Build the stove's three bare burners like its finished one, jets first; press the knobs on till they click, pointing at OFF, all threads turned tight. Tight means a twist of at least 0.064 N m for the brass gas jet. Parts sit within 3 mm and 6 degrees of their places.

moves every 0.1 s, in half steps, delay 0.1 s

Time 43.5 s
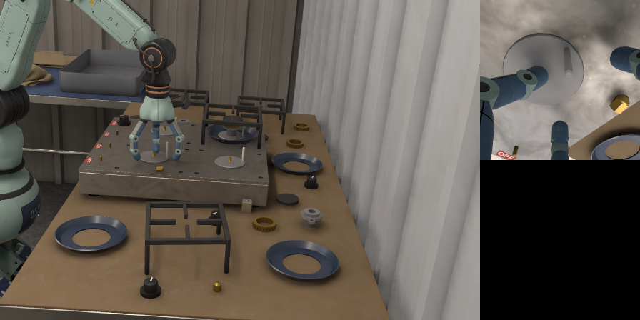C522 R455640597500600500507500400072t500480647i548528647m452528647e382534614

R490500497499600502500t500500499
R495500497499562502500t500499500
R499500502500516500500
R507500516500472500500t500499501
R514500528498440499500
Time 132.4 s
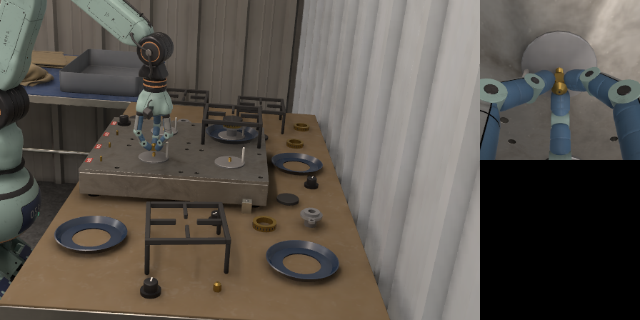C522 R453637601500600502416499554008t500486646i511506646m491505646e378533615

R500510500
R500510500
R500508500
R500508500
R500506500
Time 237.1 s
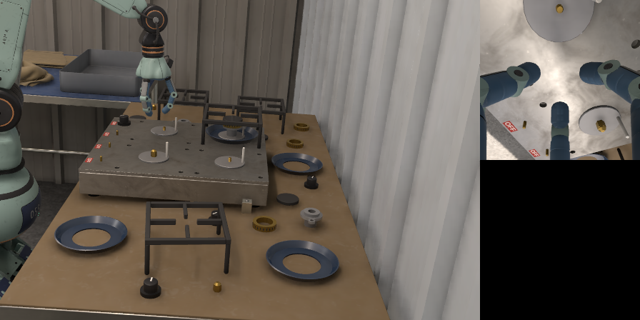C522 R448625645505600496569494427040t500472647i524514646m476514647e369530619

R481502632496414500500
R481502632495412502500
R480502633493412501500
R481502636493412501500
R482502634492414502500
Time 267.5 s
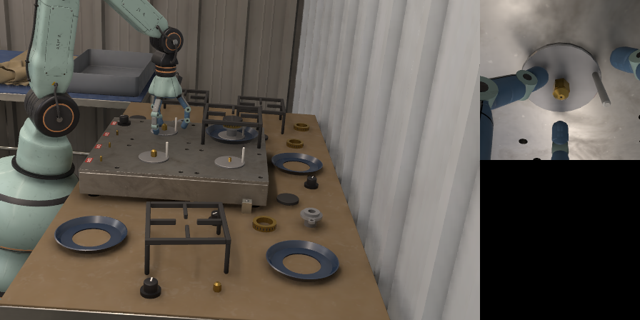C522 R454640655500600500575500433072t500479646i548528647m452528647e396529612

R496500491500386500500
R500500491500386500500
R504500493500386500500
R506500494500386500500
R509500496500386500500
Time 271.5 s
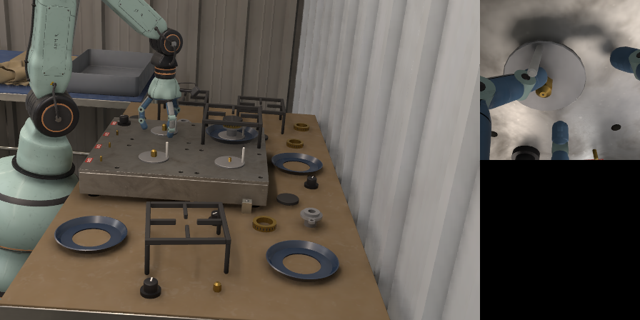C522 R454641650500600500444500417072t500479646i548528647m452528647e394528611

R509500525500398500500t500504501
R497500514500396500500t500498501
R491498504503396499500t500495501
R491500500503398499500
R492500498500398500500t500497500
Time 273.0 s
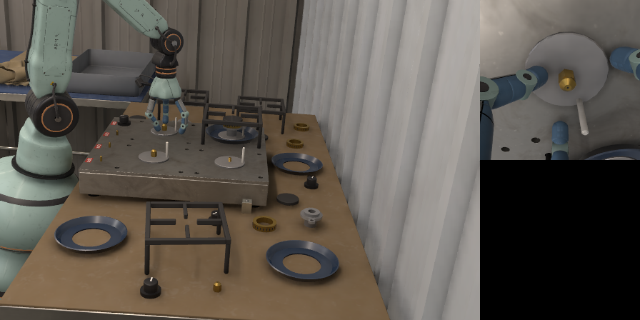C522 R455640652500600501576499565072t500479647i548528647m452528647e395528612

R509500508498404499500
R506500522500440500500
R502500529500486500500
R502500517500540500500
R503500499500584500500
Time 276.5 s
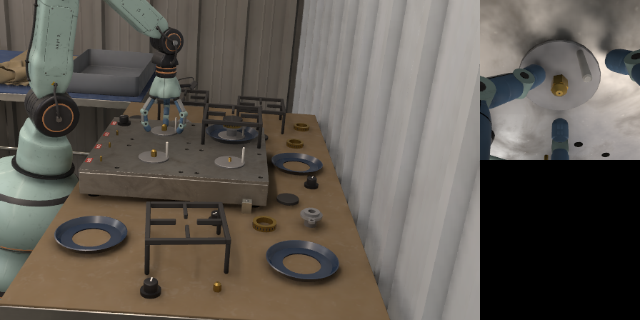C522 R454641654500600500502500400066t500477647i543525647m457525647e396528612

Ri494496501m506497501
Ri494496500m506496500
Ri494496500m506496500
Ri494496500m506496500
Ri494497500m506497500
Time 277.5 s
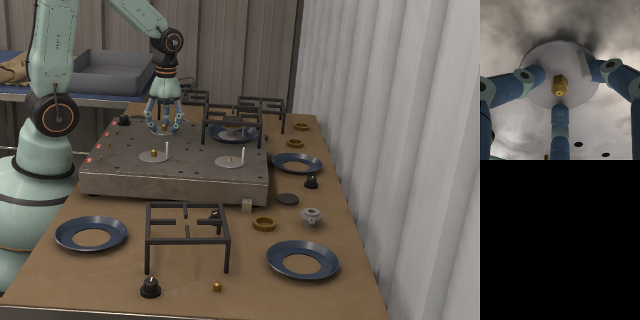C522 R454641654500600500502500400040t500477647i526515648m473515648e396528612

Ri493496499m506496499
Rt500506499i494497499m506497499
Rt500506500i495497500m505497500
Rt500505500i495497500m504498500
Rt500505500i495497500m504497500
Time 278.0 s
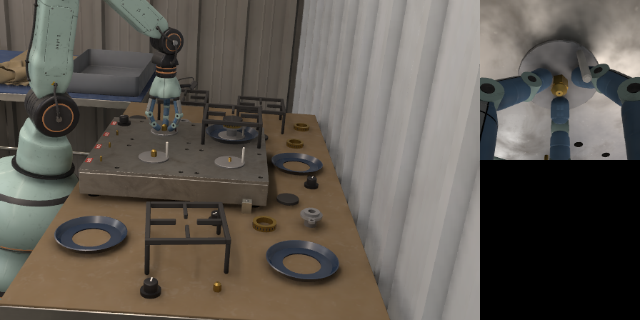C522 R454641654500600500502500400023t500483646i518510647m482511647e396528612

Rt500500499i495497500m505497500
R500502500i495497500m505497500
Ri495497500m505497500
R500500500t500505498i494497497m506497497
Rt500515493i482490488m518490488
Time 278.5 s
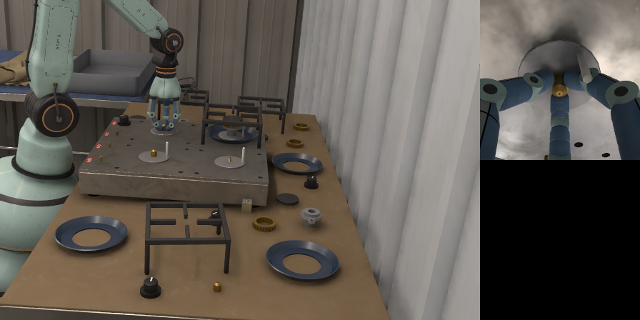C522 R454641654500600500502500400012t500485646i511506648m487507648e396529612

Rt500524486i472484476m528484477
Rt500525484i469483473m530482474
Rt500524485i470484474m529482475
Rm528482476
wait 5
R500496500
hold
hold
R500496500500506500500i469485474m528481475
R500498500500512500500
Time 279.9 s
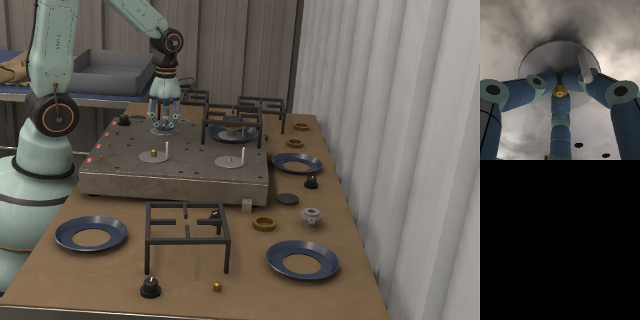C522 R454641654500600500502500400008t500488645i510505646m490507646e396529612

R500498500500514500500
R500496500500514500500
R500496500500514500500
R500498500500516500500m527480475
R500498500500516500500
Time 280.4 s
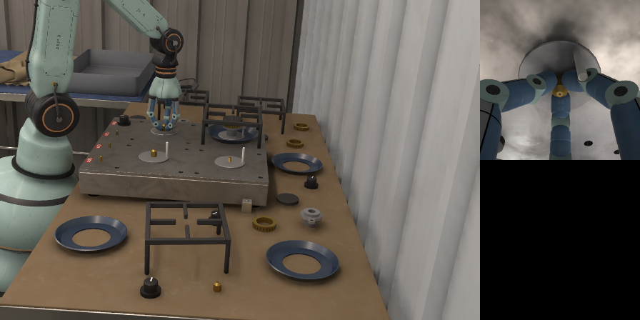C522 R454641654500600500489500401008t500488645i510505646m489507646e396529612

R500496500500514500500
R500496500500514500500
R500498500500514500500
R500496500500510500500
R502496501500506500500
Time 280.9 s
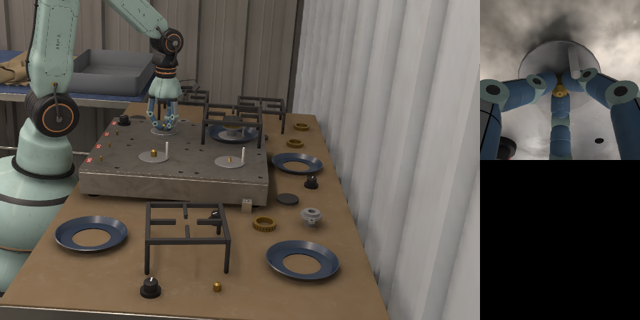C522 R454641654500600500476500403008t500488646i510505646m489507646e396529612

R502498501500506500500
hold
R500496500500504500500
R500496500500506500500
R502498501500506500500i469486474m527479475
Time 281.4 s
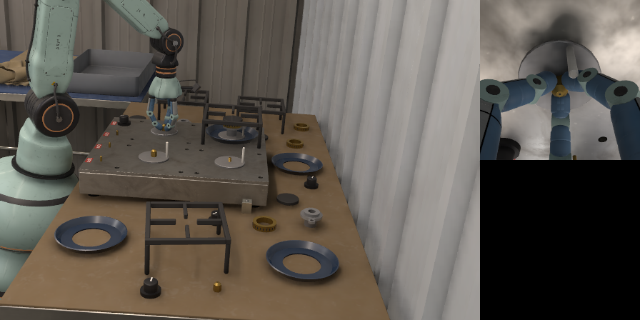C522 R454641654500600500472500404008t500488646i510505646m489507646e396529612

R502496501500506500500
R500500500500500500500
hold
hold
hold
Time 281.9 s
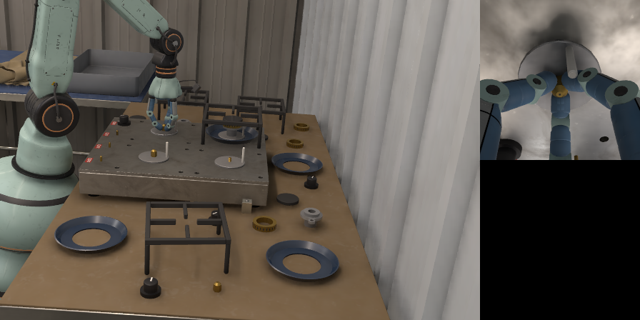C522 R454641654500600500471500404008t500488646i510505646m489507646e396529612

hold
Rt500518490i475489482m522484483
Rt500506497i491496495m508493495
Rt500499500i501500500m499500500
Rt500497500i502501500m497501500
Rt500495500i503502500m496502500
Rt500493500i507505500m494503500
hold
Ri504503500m497501500
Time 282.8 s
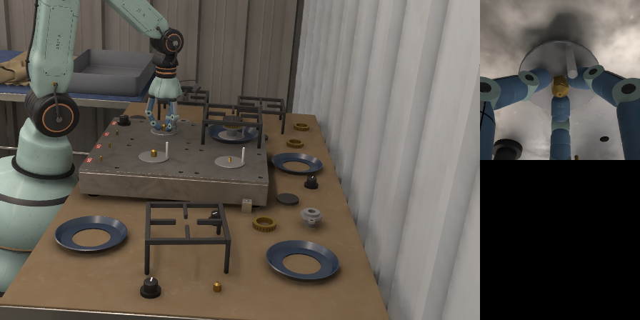C522 R454641654500600500470500404019t500482646i515507647m485509646e396529612

Ri501501500
Rt500500501
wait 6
R500502500
Rt500500499
hold
hold
hold
R500488500t500493500i507505500m494504500
R498470499i508506500
R501442494500498500500i505503500m495503500
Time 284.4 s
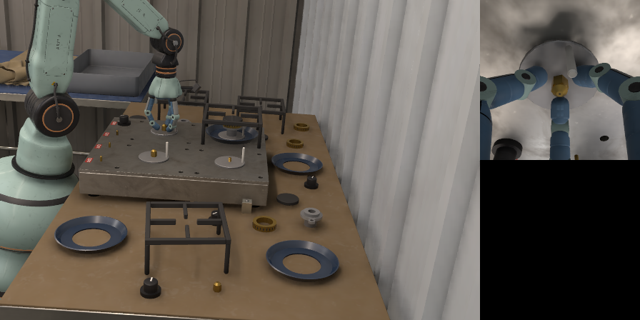C522 R454640654500600500470500404029t500477646i520511647m481511646e396528612

R506420485500496500500
R512434458500488500500
R520464428499480502500
R529484399499474502500
R537496381500468500500
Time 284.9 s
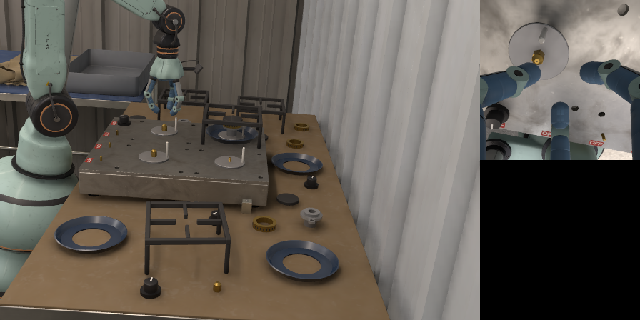C522 R456625645500600500479500402040t500472646i525514646m476514646e385528608

R537502374498466499500
R538502370498464499500
R538500370497464501500
R539502368496464500500
R539502368497464498500
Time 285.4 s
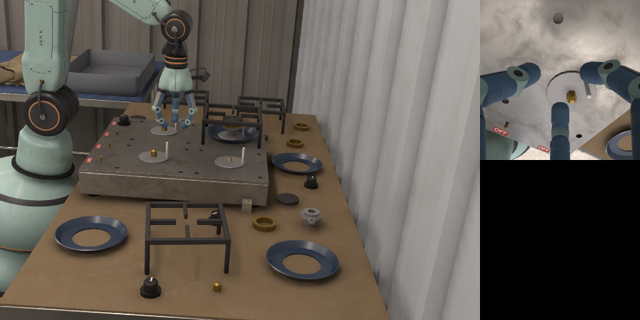C522 R466624610500600501511501401040t500472646i525514646m476514646e386528617

R539502368497464498500
R538502370497466501500
R539502368497464501500
R539502368497464498500
R539502368497464498500
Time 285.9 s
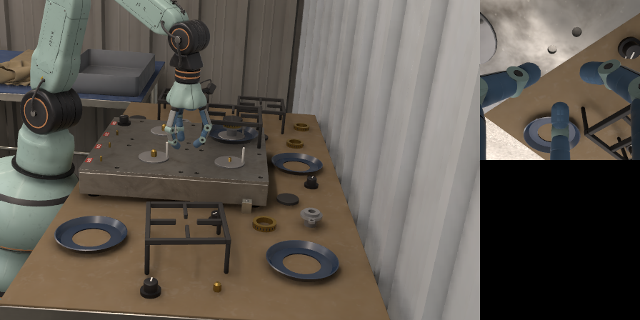C522 R476624575499600501543501410040t500472646i525514646m476514646e405530613

R538504370498464499500
R538504370498466499500
R539502368497466501500
R539504368497464501500
R539508368498464499500
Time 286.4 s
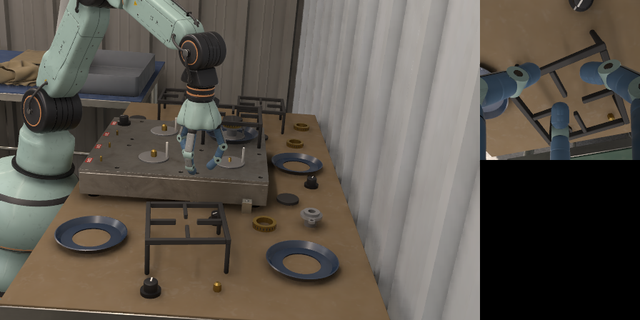C522 R486624539500600501570501429040t500472646i525514646m476514646e424539595

R538516370497466498500
R538538370497466498500
R538562370498464499500
R535580380498468499500
R531590396498472499500
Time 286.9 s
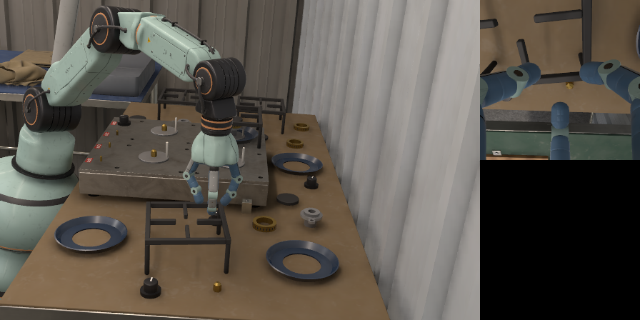C522 R495629507500600501588501453040t500472646i525514646m476514646e439562568

R521588429498480499500
R513578461498490499500
R507552483
R503528495
hold
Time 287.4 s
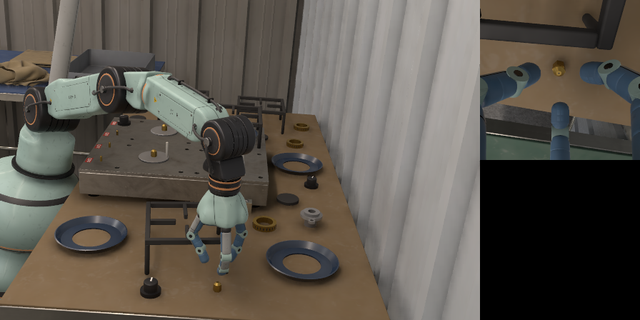C522 R501651487499600501595501470040t500472646i525514646m476514646e445588553

hold
hold
R501518494498530499500t500504500i496498500m504498500
R501536487500558500500
R499540490500542500500i496498500m504498500
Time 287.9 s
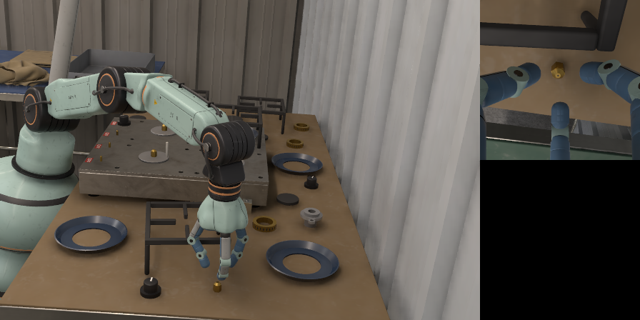C522 R501653487500600500594500467040t500472646i525514646m476514646e445588553

R499536497t500504501i496497500m504497500
R502524501i496497500m504497500
R500518500t500504500i496497500m504497500
Rt500505500i496498500m504498500
R500502500t500505500i495498500m504498500
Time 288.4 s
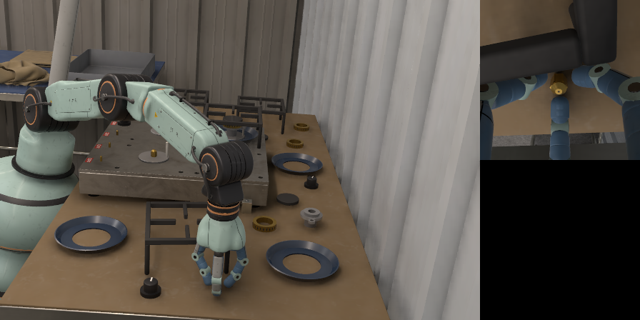C522 R501662485500600500584500445024t500479647i518510647m483510646e446591552

Rt500505500i495498500m504498500
Rt500505500i495497500m504498500
Rt500505500i495497500m504497500
Rt500505500i495497500m504497500
Rt500503498i496498498m503498498
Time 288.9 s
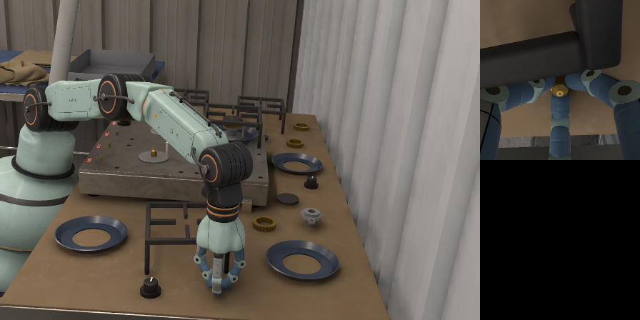C522 R501662485500600500584500445012t500486647i512507647m488507647e446591552

Rt500507496i490494494m510494494
Rt500512493i484491489m515491490
Rt500513493i484490489m516491490
hold
hold
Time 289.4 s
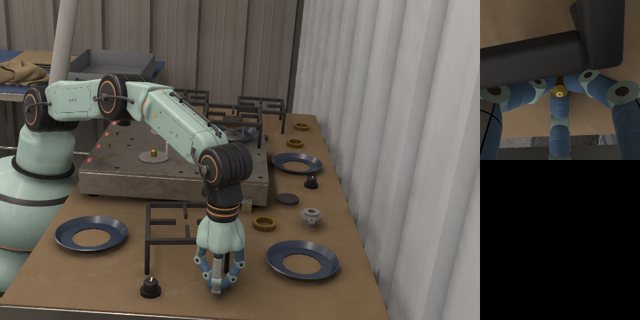C522 R501662485500600500584500445008t500488646i510506646m489506646e446591552

R500486500
R499468502
R500436512500492500500
R501410526500480500500
R500396557500456500500
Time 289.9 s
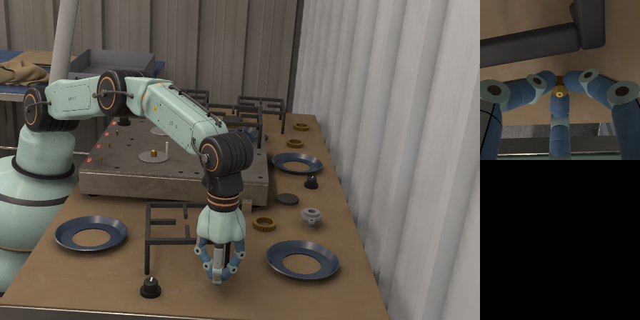C522 R501655486500600500585500447008t500488646i510506646m489506646e445588553

R500396590502432501500
R500410610502414501500
R501430620502404501500
R502458627502400501500
R501486629502400501500
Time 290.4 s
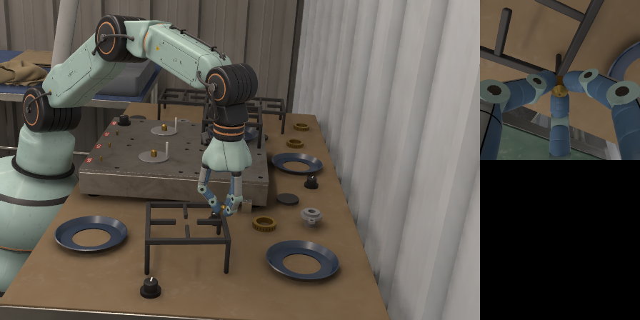C522 R502630510500600500599500511008t500488646i510506646m489506646e440561572

R502498627502402501500
R502500627502400501500
R502500627502400501500
R500498626503400499500
R501498625503402499500
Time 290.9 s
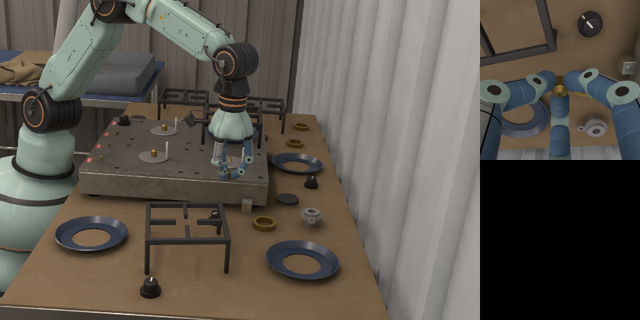C522 R503628546500600500548500588008t500488646i510506646m489506646e433545594

R500500626503400499500
R501500625503400499500
R502500623503402499500
R503500621502406501500
R503504609503414499500
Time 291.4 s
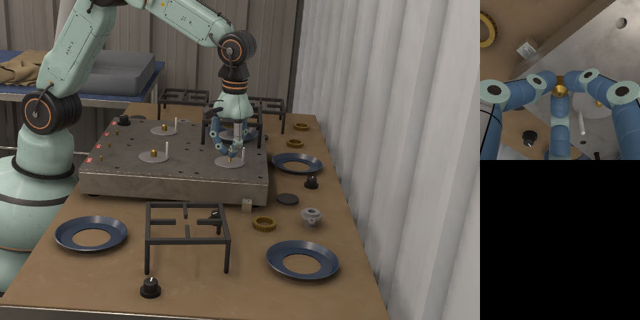C522 R503628581500600501456499590008t500488646i510506646m489506646e425538607

R501520583503434499500
R501534551503458499500
R501534523503480499500
R501524507
R499512502500500500500
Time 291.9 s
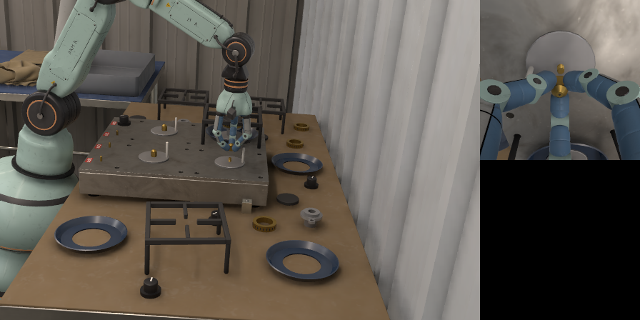C522 R504634600499600501417499555008t500488646i510506646m489506646e425537612

hold
Ri486491491m516491490
hold
hold
R501504498
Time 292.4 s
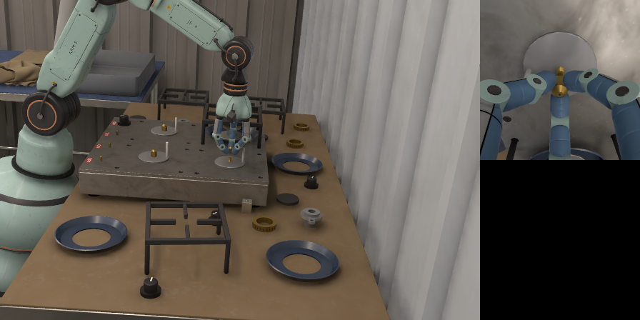C522 R504635601499600501416499555008t500488646i510506646m489506646e425537612

R501508498
R500510500
R500508500
R500508500
R500510500
